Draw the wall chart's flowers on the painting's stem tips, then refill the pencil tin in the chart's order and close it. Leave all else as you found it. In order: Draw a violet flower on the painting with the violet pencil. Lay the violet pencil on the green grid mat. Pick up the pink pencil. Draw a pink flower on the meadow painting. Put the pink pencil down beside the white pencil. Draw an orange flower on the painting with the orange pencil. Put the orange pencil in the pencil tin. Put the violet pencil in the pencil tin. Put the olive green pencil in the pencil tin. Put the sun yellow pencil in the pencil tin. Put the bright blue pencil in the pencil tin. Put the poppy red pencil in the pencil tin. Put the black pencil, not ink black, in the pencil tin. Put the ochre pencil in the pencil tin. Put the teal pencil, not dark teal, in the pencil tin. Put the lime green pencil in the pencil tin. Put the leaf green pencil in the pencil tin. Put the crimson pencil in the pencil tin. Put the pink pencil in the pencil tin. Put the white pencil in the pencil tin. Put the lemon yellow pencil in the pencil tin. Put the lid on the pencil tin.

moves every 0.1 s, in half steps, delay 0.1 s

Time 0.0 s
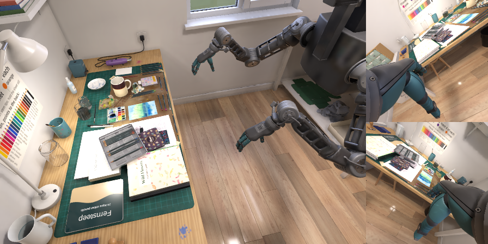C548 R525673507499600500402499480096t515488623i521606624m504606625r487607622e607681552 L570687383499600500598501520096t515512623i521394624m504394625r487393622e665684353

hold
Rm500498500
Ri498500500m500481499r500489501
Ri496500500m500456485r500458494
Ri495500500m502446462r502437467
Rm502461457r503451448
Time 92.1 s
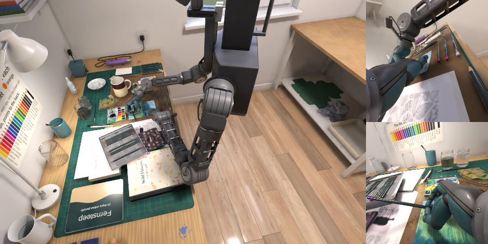C548 R412724466509571430401500488000t515536606i520552608m506545563r490543556e520694530 L446732465485596522555526421021t555396575i524366608m505354609r485365607e505697353

R502502510
R495502507
R494500499
R497502494
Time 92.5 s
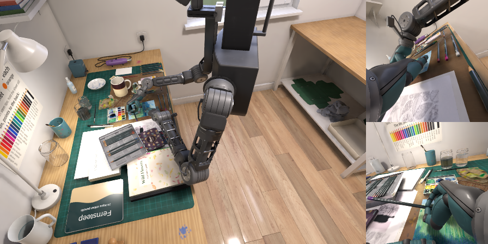C548 R412724468509571430401500488000t516536606i520552608m506545563r490543556e519694531 L446732465485596522555526421021t555396575i524366608m505354609r485365607e505697353

R503502491
R505502495
R508502499
hold
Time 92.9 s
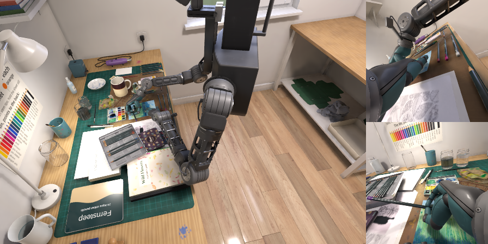C548 R412724467509571430401500488000t515536606i520552608m506545563r490543556e519694530 L446732465485596522555526421021t555396575i524366608m505354609r485365607e505697353

R502502502
R500502502
R500502500
R500502498
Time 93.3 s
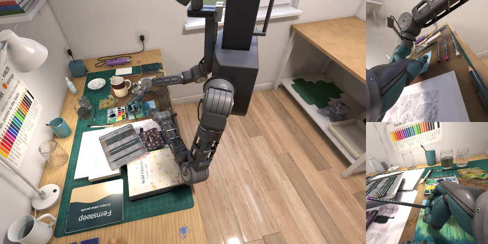C548 R412724467509571430401500488000t516536606i520552608m506545563r490543556e519694530 L446732465485596522555526421021t555396575i524366608m505354609r484365607e505697353

R504500497
R506500499
R506500499
R504496499
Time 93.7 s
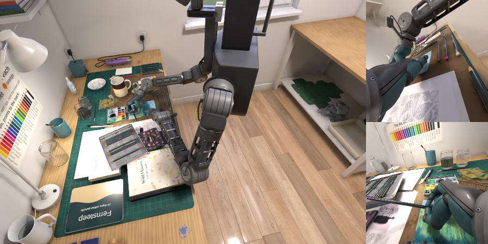C548 R412724467509571430401500488000t516536606i520552608m506545563r490543556e519694530 L446732465485596522555526421021t555396575i524366608m505354609r484365607e505697353

R504492499
R502488500
hold
hold
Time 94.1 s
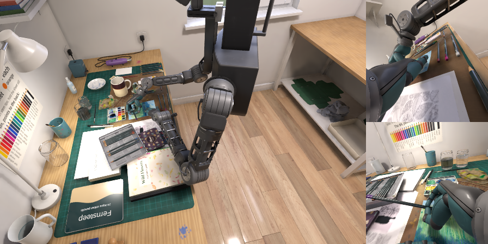C548 R412722467509571430401500488000t516536606i520552608m506545563r490543556e519694531 L446732465485596522555526421021t555396575i524366608m505354609r484365607e505697353

hold
R498490500
R488478504
R470470515
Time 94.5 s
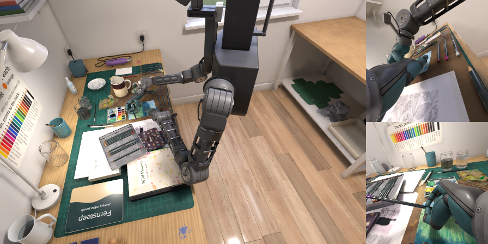C548 R411719468509571430401500488000t516536606i520552608m506545563r490543556e518693531 L446732465485596522555526421021t555396575i524366608m505354609r484365607e505697353

R453472524
R445474527
R451478524
R464486518
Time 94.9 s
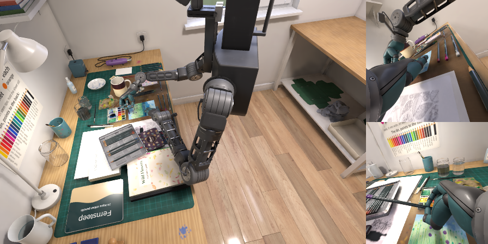C548 R400714473509571430401500488000t516536606i520552608m506545563r490543556e509688530 L446732465485596522555526421021t555396575i524366608m505354609r484365607e505697353

R478492512
R491498505
R498498502
hold
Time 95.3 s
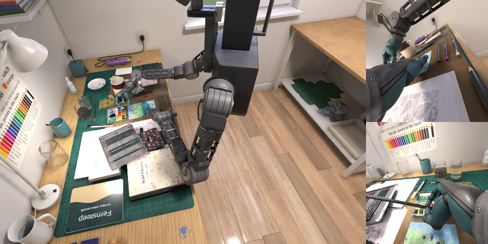C548 R397712475509571430401500488000t516536606i520552608m506545563r490543556e506686530 L446732465485596522555526421021t555396575i524366608m505354609r484365607e505697353

hold
R502488498500498500500
R503478493504494499500
R506480485509486503500
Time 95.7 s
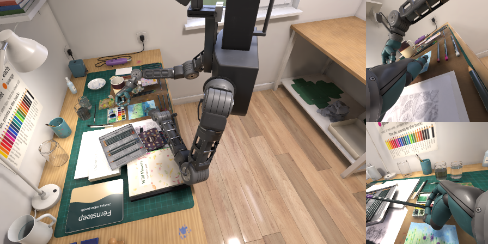C548 R397710474510572431401500486000t516536606i520552608m506545563r490543556e505685530 L446732465485596522555526421021t555396575i524366608m505354609r484365607e505697353

R508494476515478504500
R511504470519472503500
R513510466519468505500
R513514466519468507500
